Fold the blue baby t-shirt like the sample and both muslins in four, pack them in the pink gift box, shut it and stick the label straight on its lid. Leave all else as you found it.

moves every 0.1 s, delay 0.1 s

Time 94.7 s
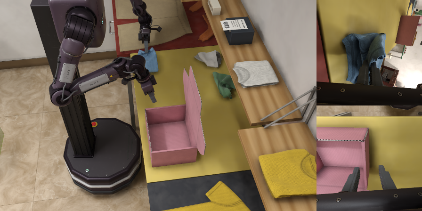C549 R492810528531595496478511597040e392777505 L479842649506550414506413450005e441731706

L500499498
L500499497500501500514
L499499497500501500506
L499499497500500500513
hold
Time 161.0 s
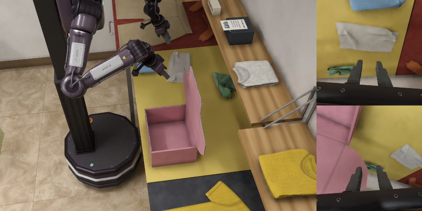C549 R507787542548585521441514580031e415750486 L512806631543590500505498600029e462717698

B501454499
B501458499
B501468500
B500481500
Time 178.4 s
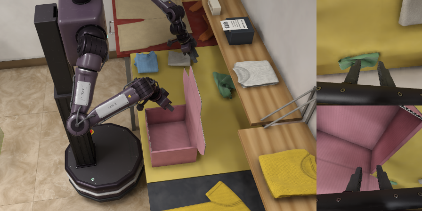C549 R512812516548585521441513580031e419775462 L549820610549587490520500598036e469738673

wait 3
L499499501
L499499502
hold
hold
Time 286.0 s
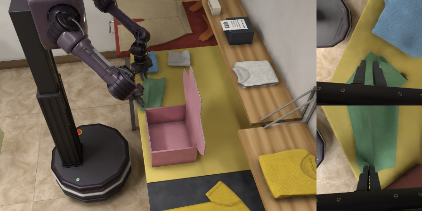C549 R477845549545589498589455492002e463741482 L477847600509600502582491556014e423760657

L498499500499481501505
L498499500499482502500
L498499500499482502503
L497500499499482501500e498504494
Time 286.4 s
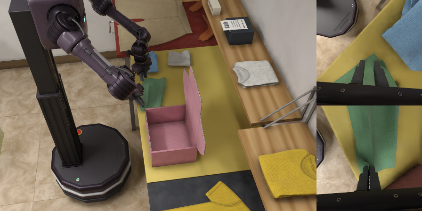C549 R477845549545589498589455492002e463741482 L476847600506600503563494577019e420763654

L498500500499481501500
L498499500499481501500
L498499500498482501505
L499499500498482501500
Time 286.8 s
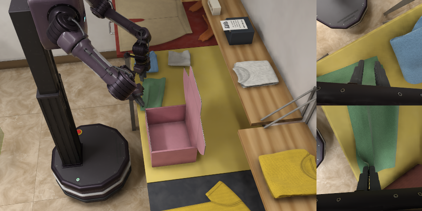C549 R477845549545589498589455492002e463741482 L475847600503600503539496592022e418765651

L499500500499482502503
L499500500499482502500
L498500500499483501500
L499500500499489500500
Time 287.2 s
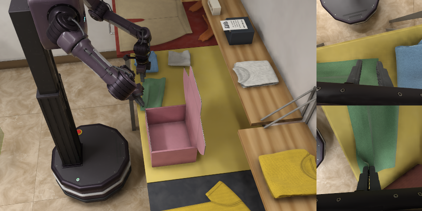C549 R477845549545589498589455492002e463741482 L475847600500600501512499599030e416768648

L499502500
L499505500
L499507500
L500507500
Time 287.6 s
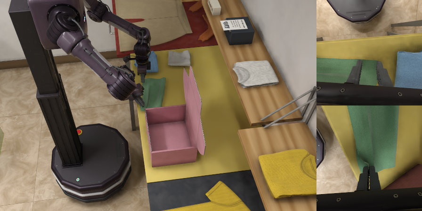C549 R477845549545589498589455492002e463741482 L475848600500600500502500600030e415768647

L499507501
L499504501
hold
L499500500
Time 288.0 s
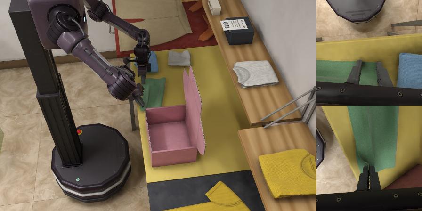C549 R477845549545589498589455492002e463741482 L475851600500600500502500600030e415768648

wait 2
L499500500
L499501500
L499502500
L499503500500500500494
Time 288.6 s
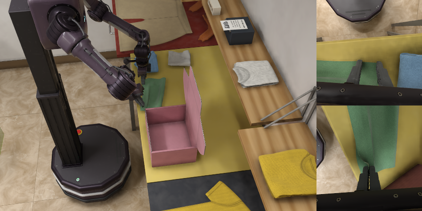C549 R477845549545589498589455492002e463741482 L475852600500600500502500600030e415768648

hold
hold
hold
hold
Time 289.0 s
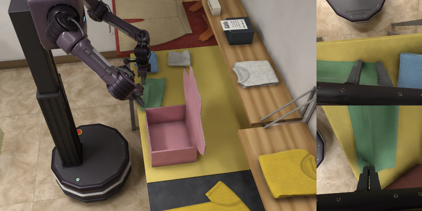C549 R476845549545589498589455492002e463741482 L475852600500600500503500600030e415768648

hold
L498502500501500500494
hold
L498503500500500501495
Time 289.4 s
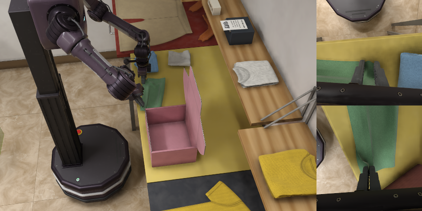C549 R477845549545589498589455492002e463741482 L475852599500600500503500600019e415768648

L498503500
L498503500500499500496
hold
L498503500500500500496
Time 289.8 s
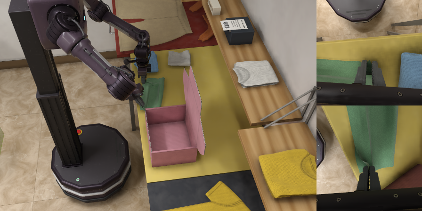C549 R476845549545589498589455492002e463741482 L476852599500600500502500600011e415768647

hold
L498503500501500501495
L498503499
hold
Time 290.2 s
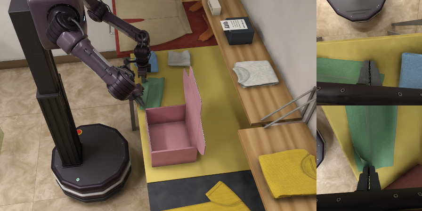C549 R476845549545589498589455492002e463741482 L476852599500600500502500600002e416768647

hold
hold
L498502499
hold
hold
L498502500
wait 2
R499496500 L499495500499501500500
R500493499499501500500 L500488499
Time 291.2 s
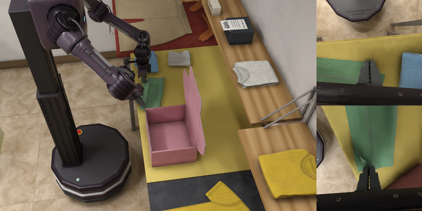C549 R477845549545589498589455492002e463741482 L476852599500600501502499600002e416768647

R501492499 L502484499500501500500
R501492499 L503484499500502500500
R501491498499501500500 L504484499500502500500
R502490498 L505485499
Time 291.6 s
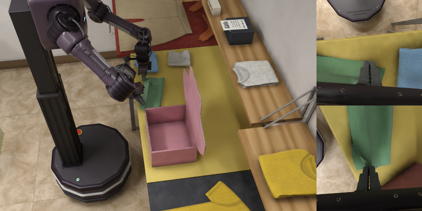C549 R477842549545589497589455492002e462741480 L477846598500600500505500600002e416768646

R502490499 L506485499500501500500
R502491499499501500500 L506485499500502500500
R503491499 L506487500
R504491499 L507487496499502499500e522487509
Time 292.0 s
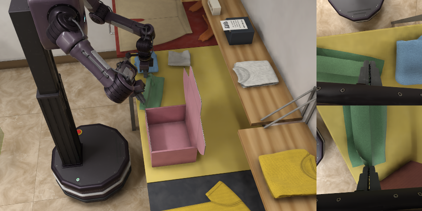C549 R478838548545589495589455491002e460741478 L479839598500600500507500600002e418768643

R504491499500500501500 L506488498500501500500e537474524
R506490499 L507488502e537472521
R509488499500500501500 L509488502500501501500e530476513
R511487499 L511487500e526478507
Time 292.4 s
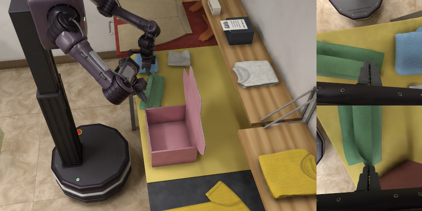C549 R481834548544590495589456491002e459741477 L483834597501600500508500600002e430760649

R511488499500500501500 L512487500500501500500e523480503
R511488499 L513487499500501500500e520483500
R512489498500500501500 L513489499500501500500e517485497
R513490499500500501500 L513490499e515487495
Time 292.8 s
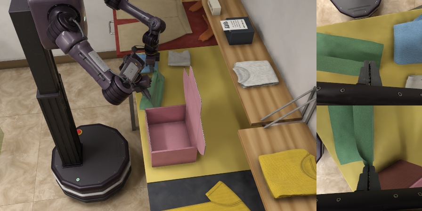C549 R486828547542590495590457491002e459740475 L488829597500600500510500600002e440752652

R514491499500500501500 L514490498e514488495
R514492499500500501500 L514491499e515486494
R515492498500501501500 L515491499e516484494
R515492498500501501500 L515492498e516483494
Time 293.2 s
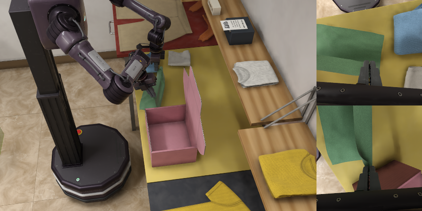C549 R492825547541591495591459491002e460738475 L495825596500600500510500599002e446746650

R514493499500500501500 L514494499e515484493
R514495499500500501500 L513495499e512487492
R512497499500500501500 L511496499e510489492
R510499500 L510499499e508491491
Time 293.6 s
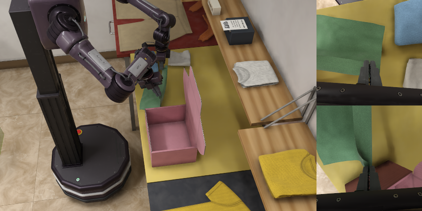C549 R499822546539592495591461490002e462737476 L502823595500600500510500599002e452739648

R509501500 L509501500e507493491
R509502499500500501500 L509502500
R509503499 L509503500
R507504500 L507504499
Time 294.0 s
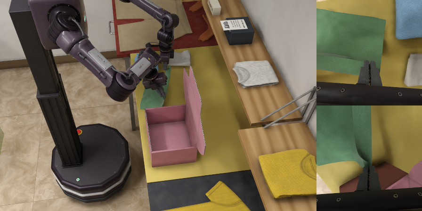C549 R504823545538592495592462490002e463736477 L507823595500600500510500599002e455736644

R505504500 L505504500
R504502500 L503502500
R502501500501500501500 L502501500
R500500500
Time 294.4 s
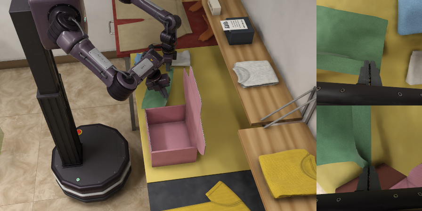C549 R507825545538593495592462490002e463736477 L510825594500600500510500599002e456736641

R499499500500500500500
hold
hold
hold
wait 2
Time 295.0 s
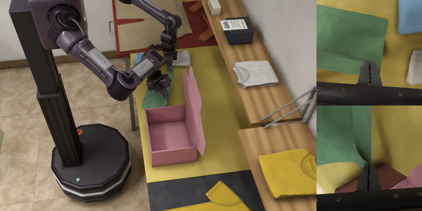C549 R508825545537593496592463490002e463736477 L510825594500600500510500599002e456736641

R499499501
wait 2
R501501501 L501501501500501500500
R502504501500501500500 L504504502500502500500
R501506500500502500500 L504505502500502500500
R501506500 L503504501500502500500
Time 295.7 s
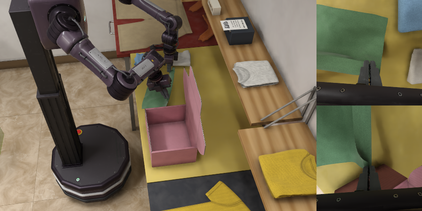C549 R508826545537593496592463489002e463736478 L512827595500600500512500599002e456736640

R500504501500502499500 L501503501500502500500
R499503501 L500503501500502500500
R498503501500501500500 L499502501
R498503500500502500500 L498502501500502499500
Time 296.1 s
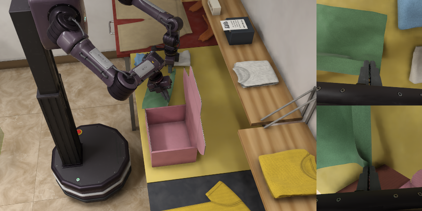C549 R509828545537593495592462487002e463737479 L513829595499600500515500599002e457736637

R497502500499501498500 L497501501
R496500501499500497500 L495501501
R493500502500500497500 L492500502
R490500502500500497500 L490500502
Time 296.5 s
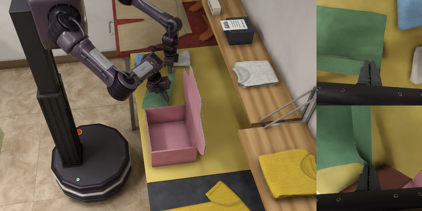C549 R508829545539592494591460486002e463738479 L512829595500600500516500599002e456736638

R488500502499500497500 L488500503
R488500502499500497500 L487500503
R488500503500500497500 L487500503
R488500503500500497500 L488500502
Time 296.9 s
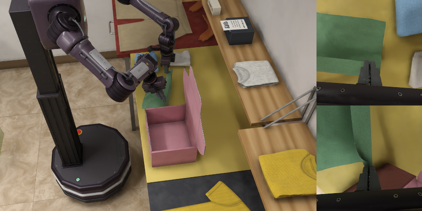C549 R503830546543590493589456486002e462738478 L507830596500600500516500599002e454738643

R488502502499500497500 L488502502500501501500
R489503502499500497500 L488503502
R489503502499500497500 L489503503500500500500
R489503503500500496500 L489503503
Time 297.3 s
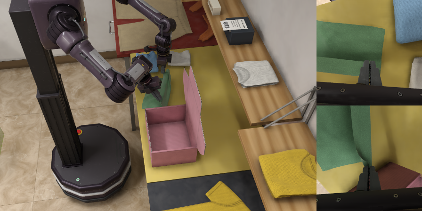C549 R499831547547588492587452486002e461739478 L502831597500600500517500599002e452740646

R489505503500500496500 L488505502
R490505502499500497500 L488506502
R489505502499500497500 L489505502
R489506502500500496500 L490505502
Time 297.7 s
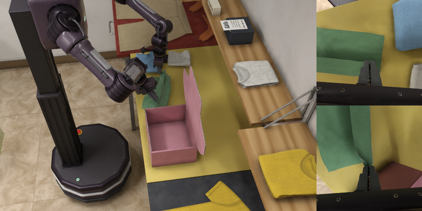C549 R494833548552585492584448487002e461740479 L498833598500600500517500599002e450742649

R490507502500500496500 L490507502
R490507501499500497500 L490508502
R491508501499500497500 L490508502
R491509501500500497500 L490509502
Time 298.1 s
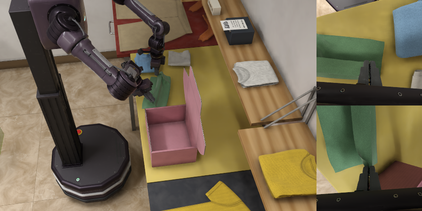C549 R490836548556582491581443487002e463740481 L494837598500600500517500599002e447743651

R491509502500500497500 L491509502
R492508502499500497500 L492508502
R493506502 L494506501
R495504500500500498500 L495504500
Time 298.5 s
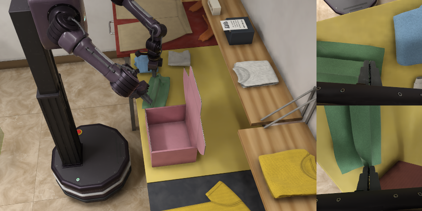C549 R487840549560580490579440488002e465740486 L491841599500600500517500599002e445745652

R497502500500500498500
hold
hold
hold
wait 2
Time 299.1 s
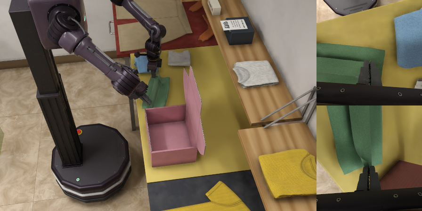C549 R486841549561579490578438488002e466740488 L490841599500600500517500599002e445746652

hold
L500499501
hold
L499499500
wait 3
R497501500500500499500 L495501501
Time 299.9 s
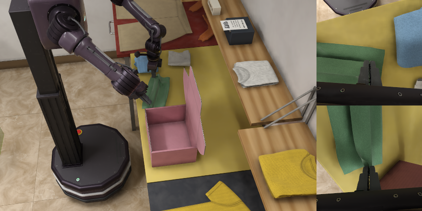C549 R486841549561579490578438488002e466740488 L490841599500600500517500599002e445746652

R494502500 L492502501
R494503500500500498500 L492503502
R494503500 L493503502
R495504501500500498500 L493504501
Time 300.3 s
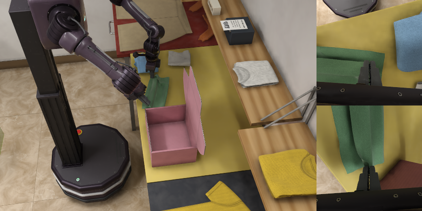C549 R484843549562578490577437488002e466741489 L488843599500600500517500599002e444747653

R496504500 L494505501
R496505500500500498500 L496506501
R496507500 L496507501
R496508501499500499500 L496508501500500499500
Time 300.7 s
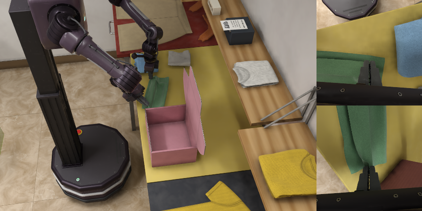C549 R483845549564576490575435488002e467741492 L486845600500600500517500599002e442748654

R496508501499500498500 L497509501
R497506501 L498507500
R498504500500500499500 L498505499
R498503499
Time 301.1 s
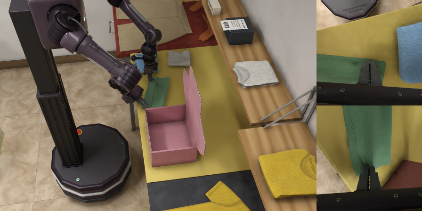C549 R482848550566574490574433488002e467743496 L485849600500600500517500599002e441749653

L499500500
hold
hold
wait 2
R499498500500500499506 L499499502500500500514e504497500
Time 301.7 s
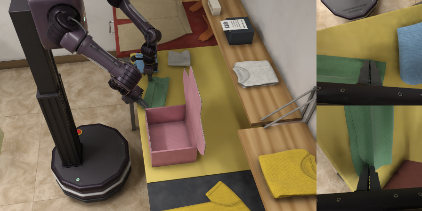C549 R482849550566574490574433488002e467743497 L485849600500600500517500599002e441749653

R499498500500500499510 L500499504
R499498500500500500500 L500499505
R499497500500500500514 L500499504500500500518
R499497500 L500499503
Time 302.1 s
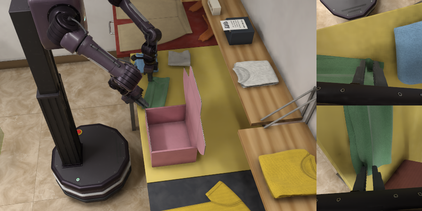C549 R482848549566574490573433488018e467743497 L485849602500600500517500599022e442748654

R499497500500500500506 L500499503500500500508
R500497500 L499499502
R500497500 L499499501
R499497500 L499498501
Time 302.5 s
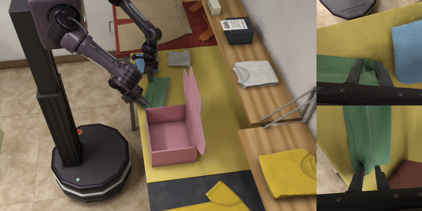C549 R482847550566574490573433488024e467743496 L485849602500600500517500599032e442748655

R498497499 L499496501
R498497499 L499495500
R497496499501501500503 L499495500
R496494500504504500500 L500495500500500499500
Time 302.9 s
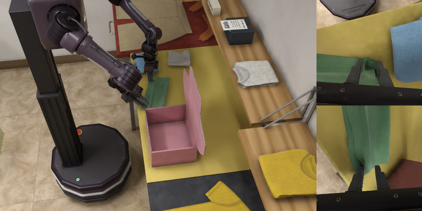C549 R481846549566574490573433488024e467743495 L485848603500600500517500599032e442748655

R495493500508507501500 L502494500500500497500
R494492499509508501500 L505494501499500497500
R494490499509508501503 L507494502499500497500
R494488499510507501500 L509494502500500497500
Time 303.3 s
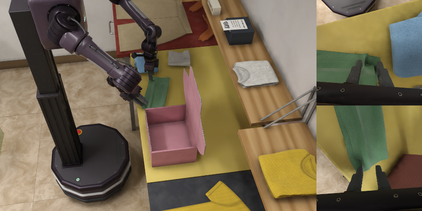C549 R479843549564576491572436473027e467741492 L487846603504600499517500599032e441747657

R494487499510508501500 L510495502500500497500
R494487499510508501500 L510495503499500497500
R495487499510508501500 L510495503499500497500
R496487499510510502500 L509495502500500497500
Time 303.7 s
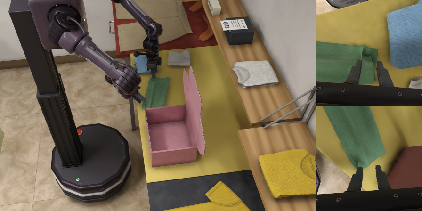C549 R477837549562578496569443456027e467738486 L492844604508600498517500599032e441746658

R496486499510513503503 L508495502500500497500
R497486496509514504500 L506496501499500497500
R498486495509513504504 L503498501499500497500
R497486494510513503500 L500499500
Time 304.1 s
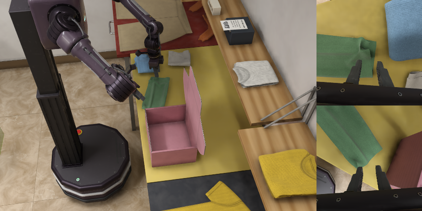C549 R476832548557582496561454435027e462738477 L496842605512599498517500599032e442745660

R498485493510513503506
R499485492510513503500e470503474
R498485490510513503500e467504475
R498484489510514503500e467503477 L499499500
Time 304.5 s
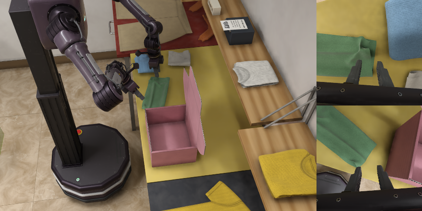C549 R476825545552586498548469418033e451739466 L496842605513599497517500599032e441745660

R500483489510514503504e466503480
R500483488510513504500e466503483
R500483487510513504500e468503486
R501482486510513503500e470501489
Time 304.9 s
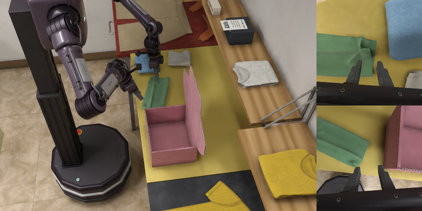C549 R476818539546589501532485406037e437739457 L496842605513599497517500599032e441745660

R501481486509514503503e477501492
R501481485509514503500e484498494
R502482486509513503500e489495494
R501489491506508502500
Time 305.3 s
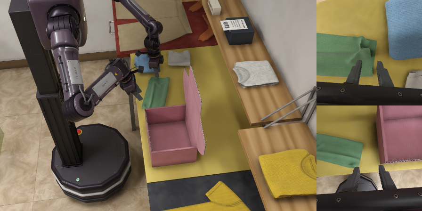C549 R476810533543590505512500401040e426738452 L496842605513599498517500599032e441745660

hold
hold
hold
hold
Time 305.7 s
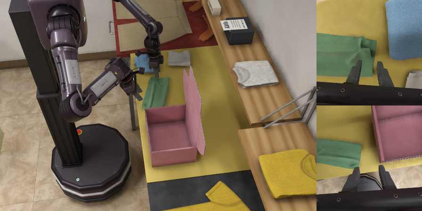C549 R477808531542591507507504400040e424736450 L496842605513599498517500599032e441745660

hold
B500497500
B500488500
B501476500
B501464500
